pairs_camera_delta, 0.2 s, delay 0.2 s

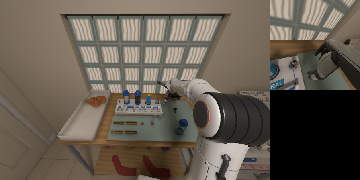R 301 93 865, -11 74 67, 70 -42 58, 57, tips 21 12 177, 21 118 178, 9 62 106, -14 57 94, -30 55 85. Base. Camera 697, 0 -81 -58

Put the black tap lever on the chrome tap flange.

position x=+21 y=+12 z=+0 rotation rx=-3.0 ry=+12.9 rz=+7.9 grip=-9 thumb thumb_x=+0 thumb_y=+6 thumb_z=+0 index index_x=+0 index_y=-7 index_z=+0 middle middle_x=+0 middle_y=+1 middle_z=+0 ring ring_x=+0 ring_y=+0 ring_z=+0 little little_x=+0 little_y=+0 little_z=+1 | base forward=+0 left=+0 turn_left=+0.0
